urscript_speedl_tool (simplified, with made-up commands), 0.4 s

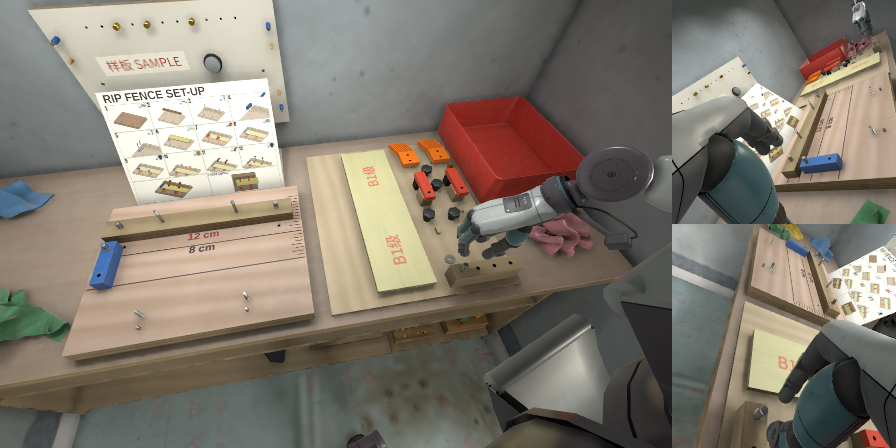R 296 528 318, 0 100 0, -98 0 18, 12, tips 22 35 153, 23 80 155, 9 54 93. L -712 415 187, 26 94 23, -71 35 -62, 119, tips 21 14 152, 30 -130 154, 6 -130 154. Base. Head -27 54. Camera 656, 0 81 59, 100 0 0

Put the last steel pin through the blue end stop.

right: speedl(in_tool([0.021, 0.017, 0.080, -0.02, 0.01, 0.00]), a=5)
right: rq_move(229)
right: set_thumb([0.000, 0.000, 0.000])
right: set_index([0.000, 0.000, 0.000])
right: set_middle([0.000, 0.000, 0.000])
left: speedl(in_tool([0.000, 0.000, 0.000, 0.00, 0.00, 0.00]), a=5)
left: rq_move(0)
left: set_thumb([0.000, 0.000, 0.000])
left: set_index([0.000, 0.000, 0.000])
left: set_middle([0.000, 0.000, 0.000])
set_base([0.000, 0.000, 0.000])
set_head([0.00, 0.00])
